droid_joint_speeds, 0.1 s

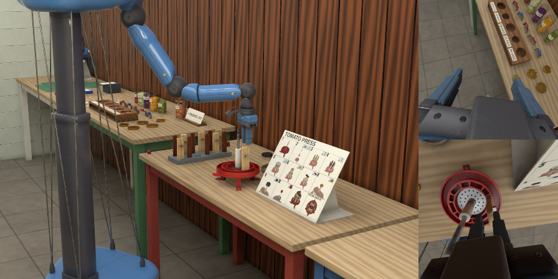R joints 68 26 69 0 -95 -42, 270 -692 969, 0 0 -100, -45 -89 0, 20. L joints 38 8 129 0 -95 0, 460 512 1196, 53 41 -74, 62 -79 0, 94. Torso joints 845. Base. Camera -2069 -2100 1673, 80 55 -25, 57 -82 0

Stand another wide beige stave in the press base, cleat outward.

[-0.37, 0.11, -0.12, 0.00, 0.01, 0.37, 0.70, 0.01, 0.00, -0.01, 0.01, 0.00, 0.00, 0.00, 0.000, 0.000, 0.000, 0.00]
